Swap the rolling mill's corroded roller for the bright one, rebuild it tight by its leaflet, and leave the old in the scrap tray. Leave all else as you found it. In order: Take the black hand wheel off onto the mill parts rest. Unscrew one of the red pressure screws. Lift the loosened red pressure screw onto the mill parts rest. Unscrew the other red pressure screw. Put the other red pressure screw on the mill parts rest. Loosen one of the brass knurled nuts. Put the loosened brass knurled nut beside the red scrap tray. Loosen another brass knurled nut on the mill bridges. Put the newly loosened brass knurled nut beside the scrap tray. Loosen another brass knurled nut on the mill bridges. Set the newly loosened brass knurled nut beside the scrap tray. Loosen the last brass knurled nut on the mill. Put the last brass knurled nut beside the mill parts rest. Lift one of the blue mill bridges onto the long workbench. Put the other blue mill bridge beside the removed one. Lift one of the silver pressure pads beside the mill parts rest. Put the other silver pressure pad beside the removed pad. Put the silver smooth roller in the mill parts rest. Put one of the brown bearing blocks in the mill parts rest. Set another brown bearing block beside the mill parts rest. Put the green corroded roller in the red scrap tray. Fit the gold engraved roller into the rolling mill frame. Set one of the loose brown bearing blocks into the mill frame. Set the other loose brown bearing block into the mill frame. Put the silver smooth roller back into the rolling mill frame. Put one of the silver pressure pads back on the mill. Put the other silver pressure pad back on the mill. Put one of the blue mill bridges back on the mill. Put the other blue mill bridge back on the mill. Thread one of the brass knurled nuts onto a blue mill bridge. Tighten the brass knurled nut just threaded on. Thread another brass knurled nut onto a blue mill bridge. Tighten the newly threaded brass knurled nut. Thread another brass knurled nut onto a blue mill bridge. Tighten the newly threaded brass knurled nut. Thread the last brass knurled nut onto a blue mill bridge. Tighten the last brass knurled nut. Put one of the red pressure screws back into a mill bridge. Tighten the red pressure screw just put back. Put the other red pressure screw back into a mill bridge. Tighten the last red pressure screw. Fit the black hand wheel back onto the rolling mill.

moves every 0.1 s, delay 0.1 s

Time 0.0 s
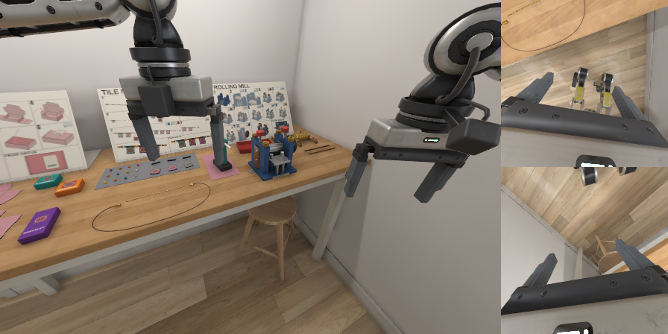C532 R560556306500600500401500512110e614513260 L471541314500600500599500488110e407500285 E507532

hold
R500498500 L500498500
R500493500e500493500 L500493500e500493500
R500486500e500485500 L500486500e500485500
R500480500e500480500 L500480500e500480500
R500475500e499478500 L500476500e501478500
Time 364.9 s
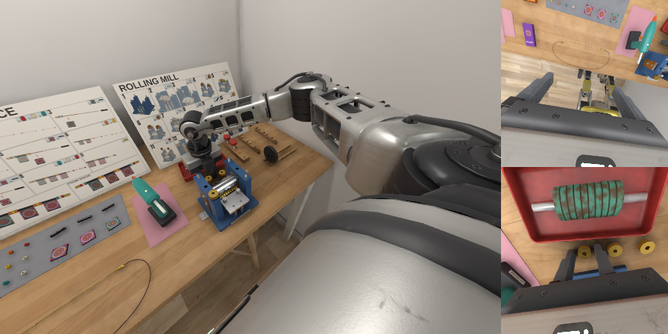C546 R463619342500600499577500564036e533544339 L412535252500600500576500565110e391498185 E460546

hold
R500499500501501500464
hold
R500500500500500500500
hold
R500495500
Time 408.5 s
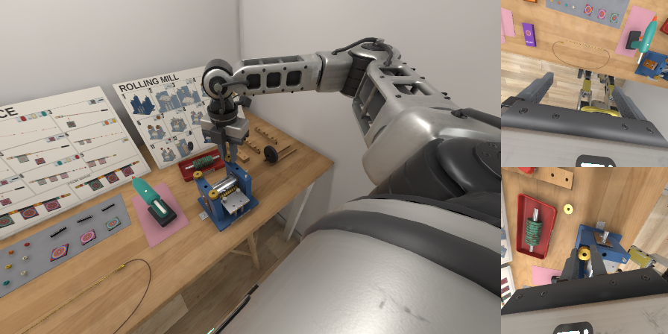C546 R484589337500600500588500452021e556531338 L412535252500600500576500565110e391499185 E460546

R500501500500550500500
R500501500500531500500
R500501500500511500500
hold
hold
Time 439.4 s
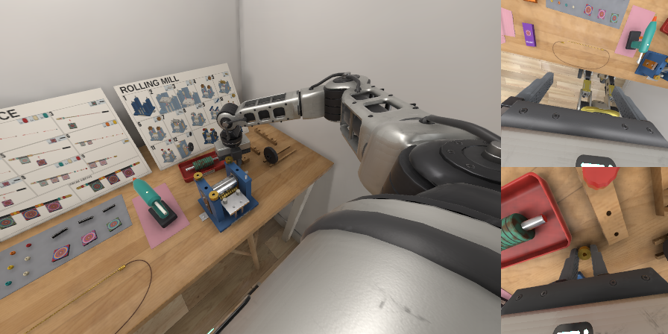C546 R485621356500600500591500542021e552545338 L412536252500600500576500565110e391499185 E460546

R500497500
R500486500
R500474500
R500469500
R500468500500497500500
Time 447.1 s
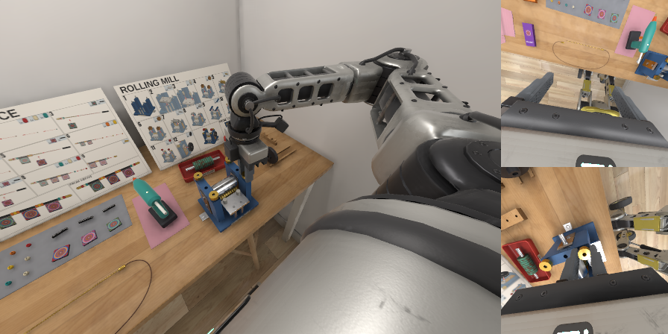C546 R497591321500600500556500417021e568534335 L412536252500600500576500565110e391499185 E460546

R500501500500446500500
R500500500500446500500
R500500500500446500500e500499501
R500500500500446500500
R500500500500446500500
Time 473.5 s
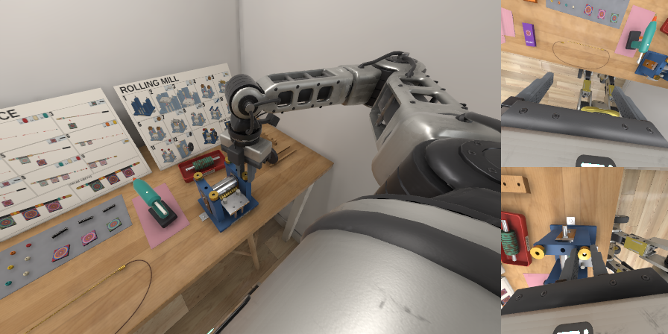C546 R497591321500600500575500434023e568535335 L412536252500600500576500565110e391498185 E460546

R500500500500512500500
hold
hold
R500500500500501500515
hold
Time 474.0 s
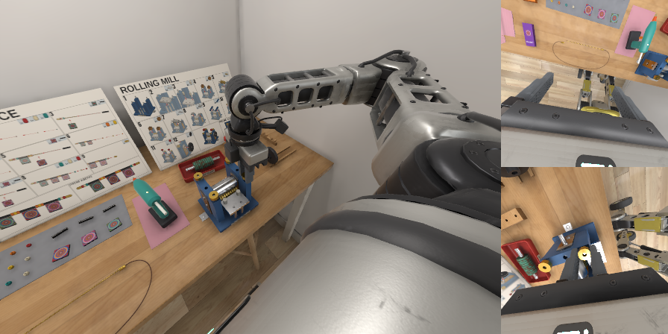C546 R497591321500600500553500415021e568535335 L412536252500600500576500565110e391498185 E460546

hold
hold
R500494500
R500483500
R498476507500490500500
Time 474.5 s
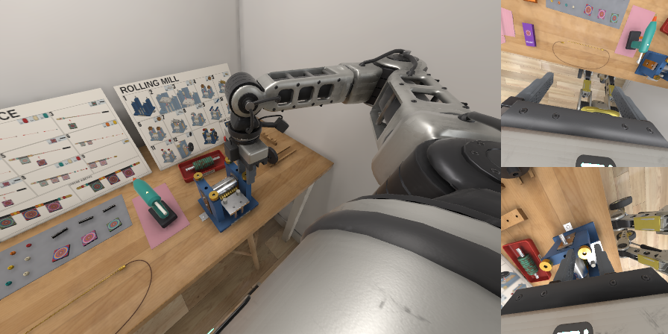C546 R497589321500600500552500415036e568535335 L412536252500600500576500565110e391498185 E460546

R496476520500474500500
R493482532500461500500
R490492540500453500500
R489501544500450500500
R490506545501449500500e487500504
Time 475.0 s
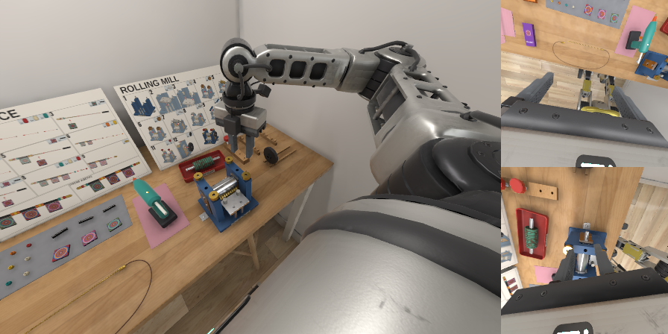C546 R493581336500600499592500461036e566532336 L412536252500600500576500565110e391498185 E460546

R490510545501449500500e484501505
R489512545501449500500e483502505 Le499503501
R489515545501449500500
R490516545501449500500
R490520543501449500500
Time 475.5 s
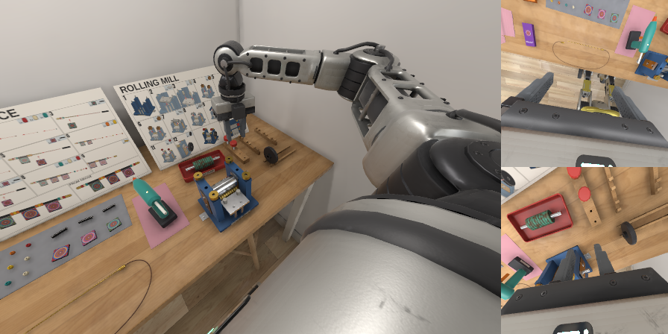C546 R488586361500600499585500553036e557533338 L412536252500600500576500565110e391499185 E460546

R490523543501449500500
R491528538501453500500
R493532530501458500500
R496526520501469501500
R498513509
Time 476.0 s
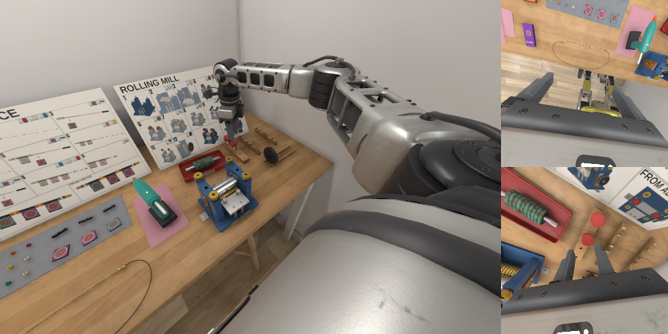C546 R483600380501600499516501599036e543539340 L412536252500600500576500565110e391499185 E460546

R499504502501497500500
hold
hold
R500508500500500500500
R500517500
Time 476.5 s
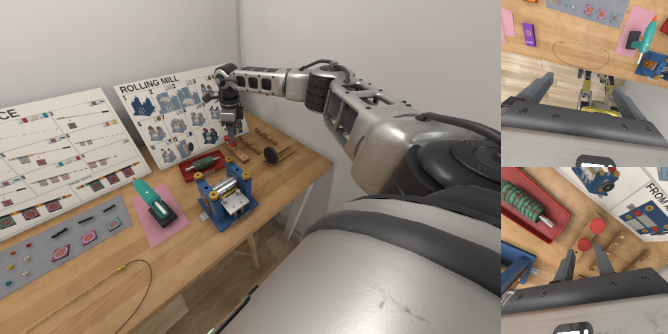C546 R483602381500600500509500600036e541540340 L412536252500600500576500565110e391499185 E460546

R500521500
R500519500
R500511500
hold
hold
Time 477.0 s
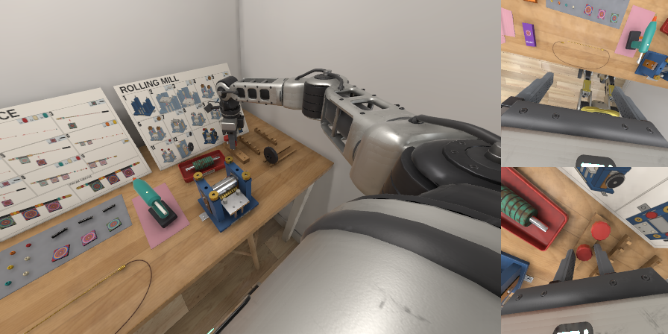C546 R483611381500600500509500600036e540544339 L412536252500600500576500565110e391499185 E460546

R500500500
R500500500500500500464
hold
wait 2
R500498500
R500488500
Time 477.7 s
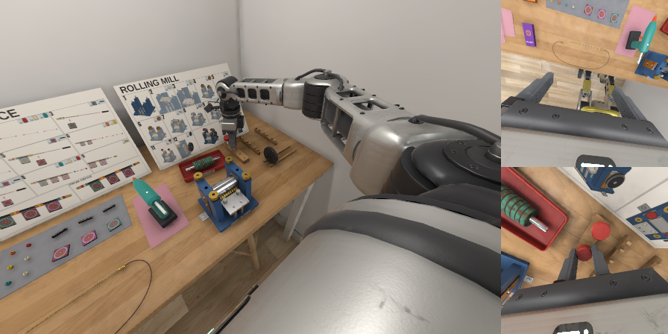C546 R483611381500600500509500600027e540544339 L412536252500600500576500565110e391499185 E460546

R500478500
R500473500
R499472498500497500500
R498474488500481500500
R496476477500464500500
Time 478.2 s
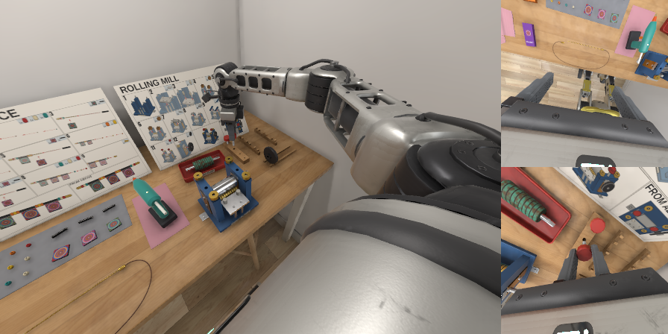C546 R483600381500600500507500600027e541539340 L412536252500600500576500565110e391499185 E460546

R495479469500455500500e512488500 Le500500501
R494483466499452499500
R494485465499451500500
R494486465499451500500
R494487464500451500500
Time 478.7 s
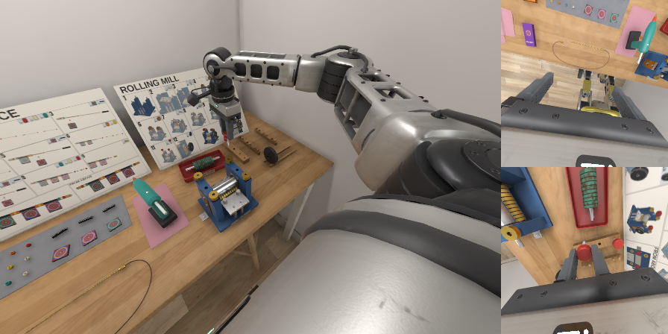C546 R480589365500600501433500574027e548534340 L412536252500600500576500565110e391499185 E460546

R494488464500451500500
R494489464499451499500
R494490464499451499500
R493490464500451500500e496493500
R493490464500451500500
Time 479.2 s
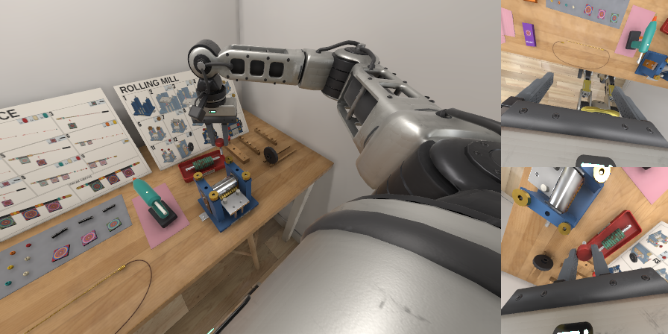C546 R477583345500600500401500490027e548533339 L412536252500600500576500565110e391499185 E460546

R494491464500451500500
R494492464499451500500
R494493463499451499500
R494495464500451499500
R494500465500452500500
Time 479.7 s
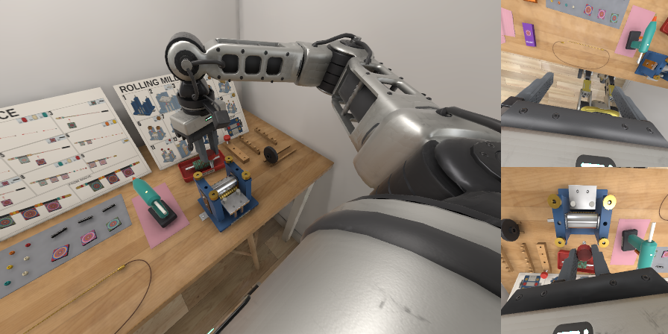C546 R473577325500600500449500414027e544530340 L412535252500600500576500565110e391499185 E460546

R495505469500457500500e486500500
R497507482500474500500
R499506494
R500504499499499500500
hold
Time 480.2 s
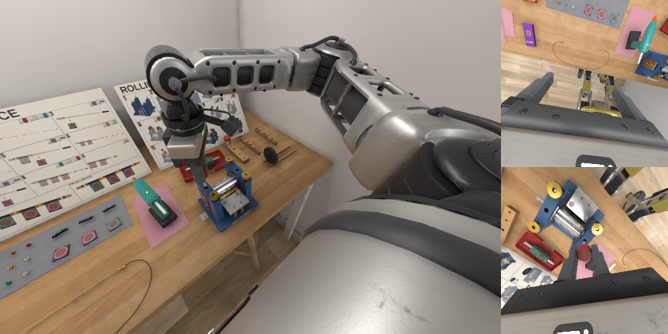C546 R471580313500600500506500400027e538531340 L412536252500600500576500565110e391499185 E460546

hold
R500502501500495500500
R500504501500491500500
R500506500500494500500
R500507500
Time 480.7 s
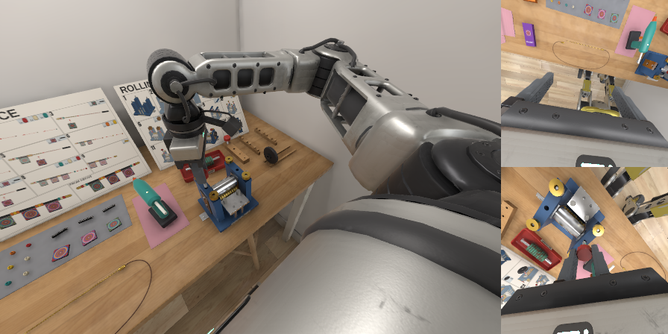C546 R471581313500600500513500401027e538532340 L412536252500600500576500565110e391499185 E460546

R500508500
R500508500
R500505500
hold
hold
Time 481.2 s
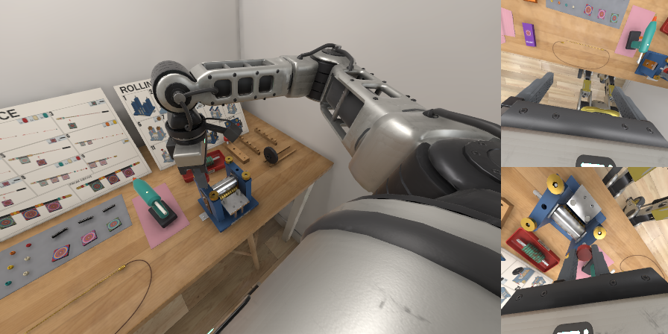C546 R471584313500600499515499401027e538534340 L412536252500600500576500565110e391499185 E460546

R500502500501522500500
R500502500501545500500
R500502500500554500500
R500502500500554500500e501496500
R500502500500555500500
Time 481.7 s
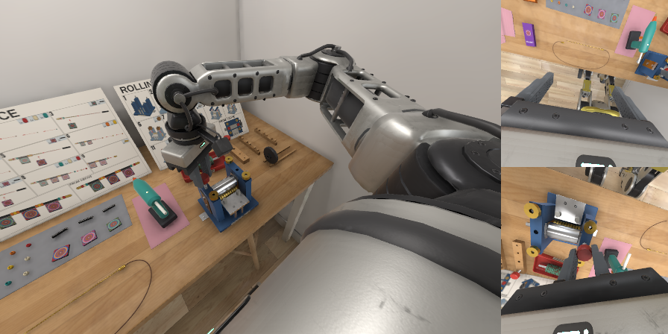C546 R471584313500600500454500411027e538534340 L412536252500600500576500565110e391499185 E460546

R500502500500555500500
R500502500500555500500
R500502500500555500500
R500502500500555500500
R500502500500554500500
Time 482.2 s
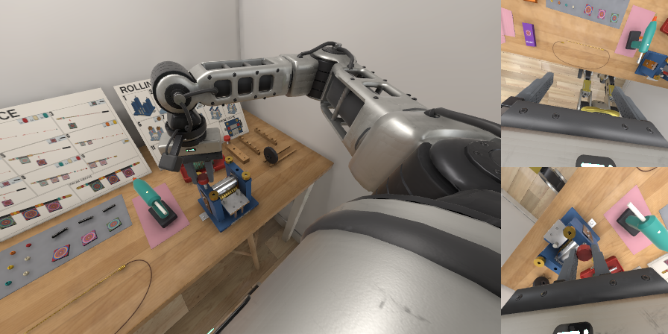C546 R471584313500600500400500492027e538533340 L412536252500600500576500565110e391499185 E460546

R500502500500554500500e500498500
R500502500500555500500
R500502500500555500500
R500502500500555500500
R500502500500555500500e500499500
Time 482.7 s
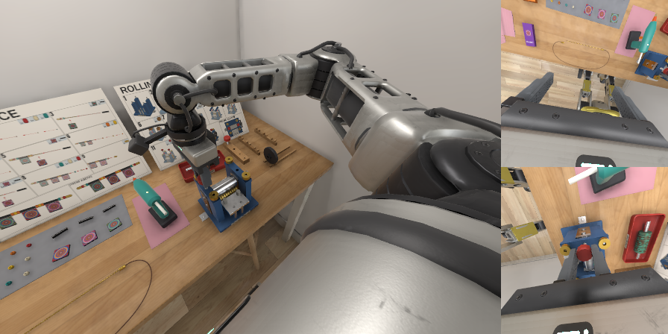C546 R471585313500600500441500581027e538533340 L412536252500600500576500565110e391499185 E460546

R500502500500555500500
R500502500500555500500
R500502500500555500500
R500502500500554500500e501496500
R500502500500554501500
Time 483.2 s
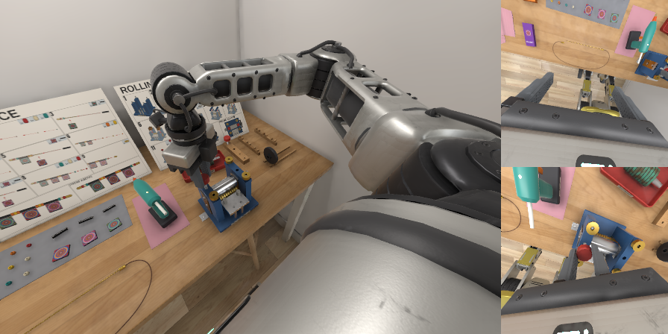C546 R471584313500600500547500589027e538531340 L412536252500600500576500565110e391499185 E460546

R500502500500555500500
R500502500500555500500
R500502500500555500500
R500502500500555500500
R500502500500555500500
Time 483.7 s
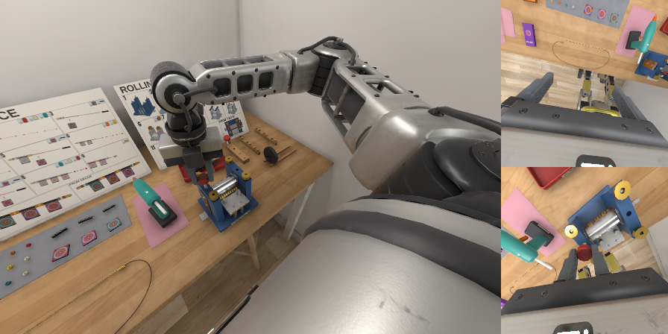C546 R471584313500600500599500517027e538531340 L412536252500600500576500565110e391499185 E460546

R500502500500555500500e500498500
R500502500500555501500
R500502500500551501500
R500502500500532500500
R500501500500512500500
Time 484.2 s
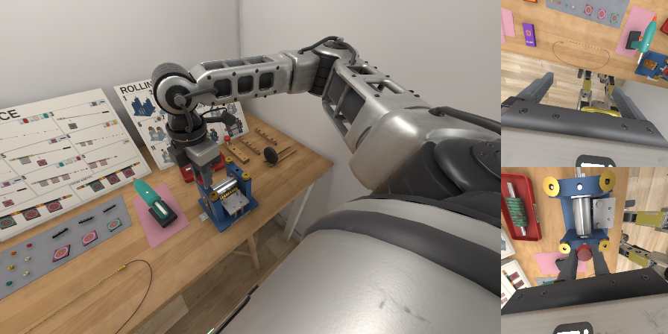C546 R471585313500600500571500429027e538531340 L412536252500600500576500565110e391499185 E460546

hold
hold
R500502500500478500510
R500502500500455500500e501498500
R500500500500446500500
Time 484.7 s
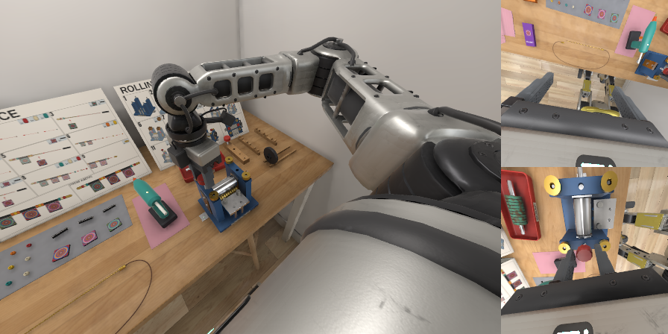C546 R471585313500600500582500443037e538531340 L412536252500600500576500565110e391499185 E460546

R500499500500446500500
R500499500500446500500
R500500500500446500500
R500500500500446500500
R500500500500446500500
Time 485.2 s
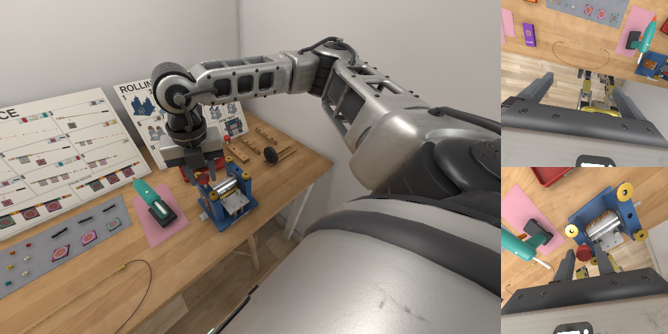C546 R471585313500600500591500540037e538531340 L412536252500600500576500565110e391499185 E460546

R500500500500446500500e500499500
R500500500500446500500
R499500500500446500500
R500501500500446500500
R500500501500446500500
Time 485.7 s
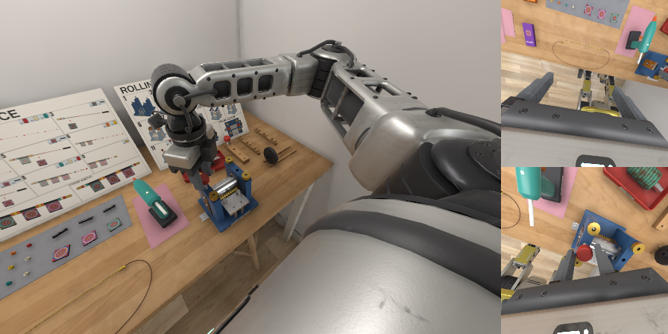C546 R471585313500600500514500599037e538532340 L412536252500600500576500565110e391499185 E460546

R500500500500446500500
R500500500500447500500e501497500
R500500500500446500500
R500500500500446500500
R500500500500446500500
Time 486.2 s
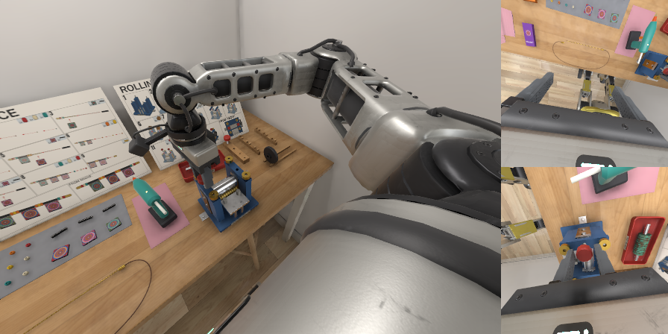C546 R471585313500600500423500564037e538532340 L412536252500600500576500565110e391499185 E460546

R500500500500446500500
R500500500500446500500
R500500500500446500500
R500500500500446500500e501497500
R500500500500446500500
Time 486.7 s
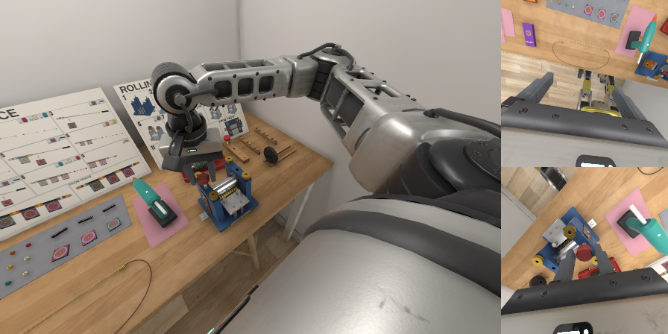C546 R471585313500600500405500468037e538533340 L412536252500600500576500565110e391499185 E460546

R500500500500446500500
R500500500500446500500
R500500500500446500500
R500500500501447500500
R500500500501450500500
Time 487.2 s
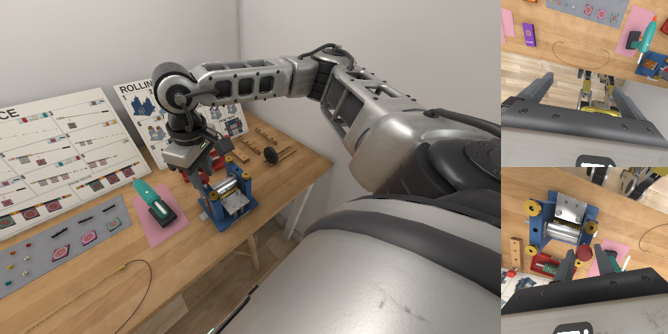C546 R471585313500600500477500403037e538534340 L412536252500600500576500565110e391499185 E460546

R500500500500468499500
hold
hold
hold
R500500500500523500464e501495500
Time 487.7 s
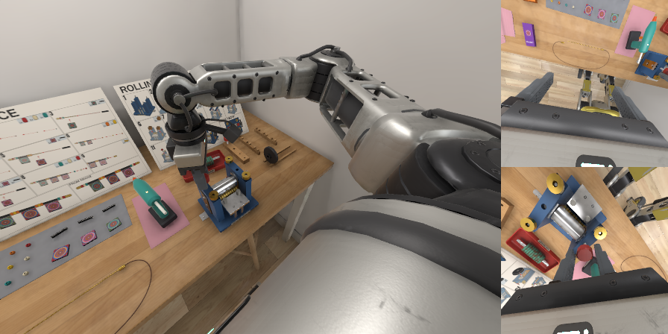C546 R471585313500600500515500401037e538534340 L412536252500600500576500565110e391499185 E460546

R500500500500545500500
R500500500500553500500
R500500500500554501500
R500500500500554501500
R500500500500554500500
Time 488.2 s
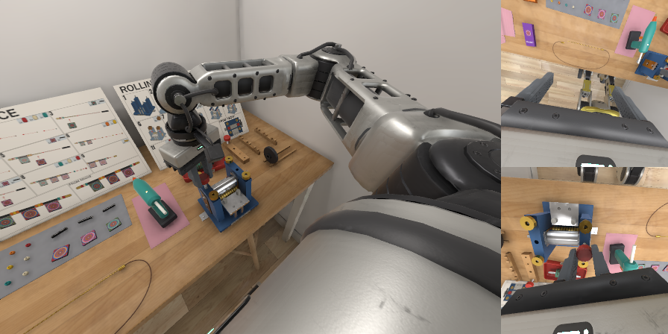C546 R471585313500600500436500423027e538533340 L412536252500600500576500565110e391499185 E460546

R500500500500554500500
R500500500500554500500e500497500
R500500500500554500500
R500500500500554500500
R500500500500554500500
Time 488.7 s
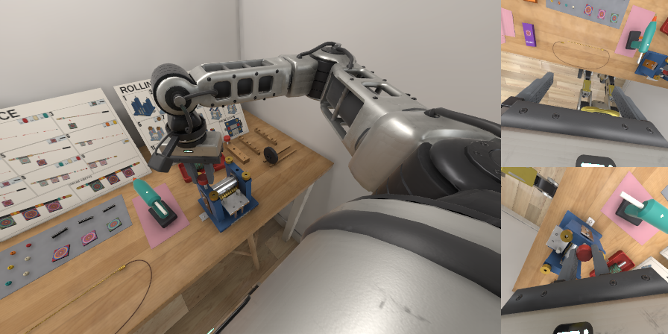C546 R471585313500600500401500513027e538533340 L412536252500600500576500565110e391499185 E460546

R500500500500554500500
R500500500500554501500e502497500
R500500500500554501500
R500500500500554500500
R500500500500554500500
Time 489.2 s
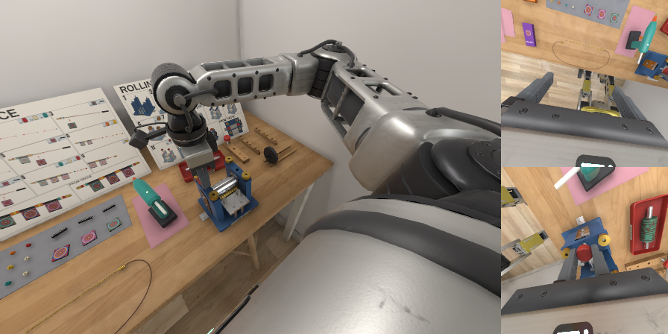C546 R471585313500600500459500591027e538532340 L412536252500600500576500565110e391499185 E460546

R500500500500554500500
R500500500500554500500e501496500
R500500500500554500500
R500500500500554500500
R500500500500554500500
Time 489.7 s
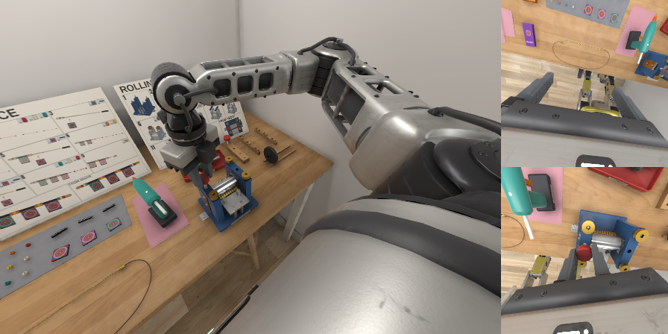C546 R471585313500600500556500583027e538531340 L412536252500600500576500565110e391499185 E460546

R500500500500554500500
R500500500500554500500
R500500500500554500500
R500500500500554500500e501495500
R500500501500554500500
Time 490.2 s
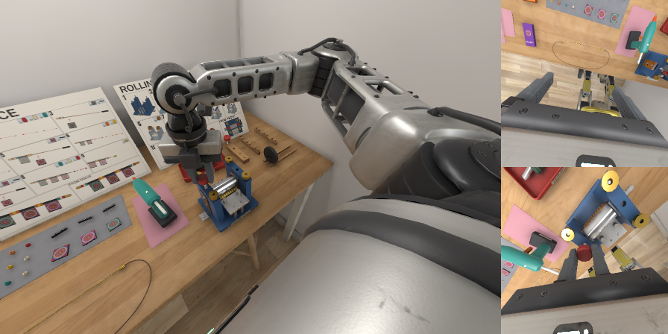C546 R471585313500600500600500496027e538531340 L412536252500600500576500565110e391499185 E460546

R500500500500554500500
R500500500500550500500
R500500500500531500500
R500500500500511500500
hold
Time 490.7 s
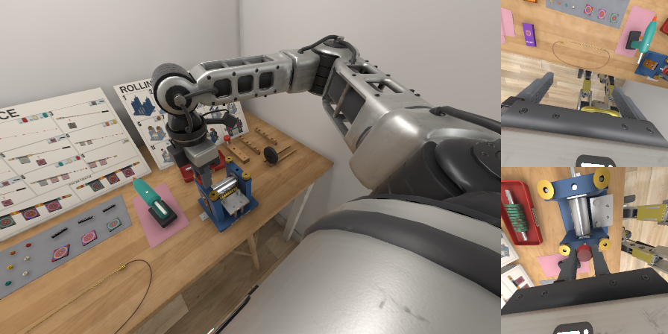C546 R471585313500600500568500427027e538530340 L412536252500600500576500565110e391499185 E460546

hold
R500500500500478500510
R500500500500455500500
R500500500500446500500
R500500500500446500500e500499500
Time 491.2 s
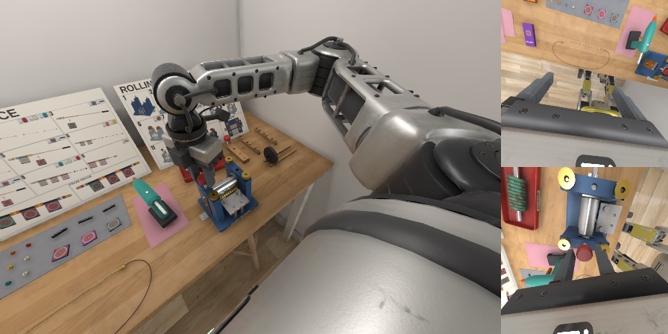C546 R471585313500600500592500462037e538531340 L412536252500600500576500565110e391499185 E460546

R500500500500446500500
R500500500500446500500
R500501500500446500500
R500500500500446501500
R500500500500446501500
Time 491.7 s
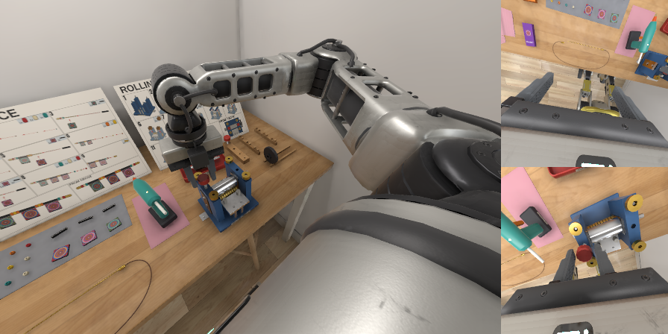C546 R471585313500600500581500558037e538532340 L412536252500600500576500565110e391499185 E460546

R500500501501446500500e500498500
R500500501501446500500
R500500500500446500500
R500500500500446500500
R500500500500446500500
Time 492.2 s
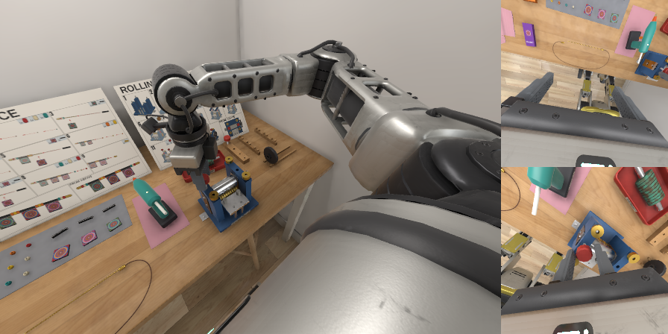C546 R471585313500600500483500599037e538533340 L412536252500600500576500565110e391499185 E460546

R500500500500446500500
R500500500500446500500e501497500
R500500500500447500500
R500500500500447500500
R500500500500446500500
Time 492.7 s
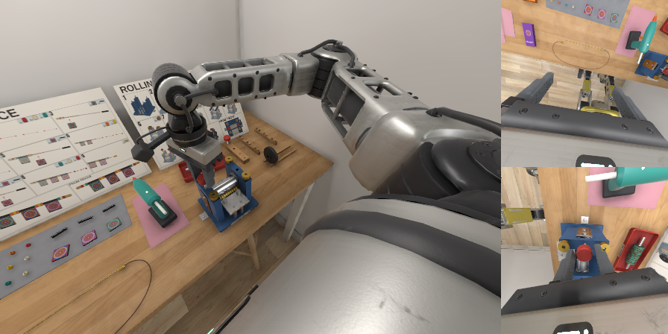C546 R471585313500600500412500547037e538532340 L412536252500600500576500565110e391499185 E460546

R500500500501446500500
R500500500501446500500
R500500500500446499500
R500500500500446499500e499499500
R500500500500446500500
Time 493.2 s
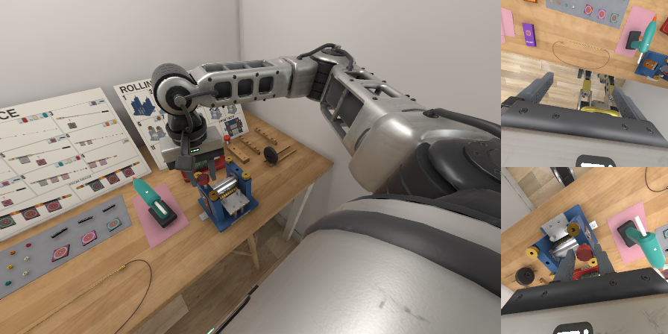C546 R471585313500600500414500450037e538534340 L412536252500600500576500565110e391499185 E460546

R500500500500446500500
R500500500500446500500
R500500500500446500500
R500500500500450500500e501499500
R500500500500469500500
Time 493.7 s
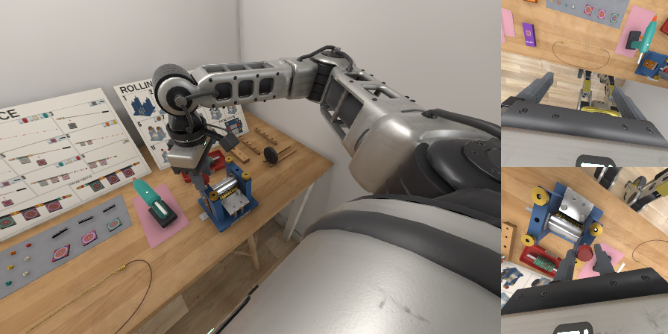C546 R471585313500600500497500400037e538534340 L412536252500600500576500565110e391499185 E460546

R500500500500489500500
hold
hold
R500500500500523500464
R500500500500545500500
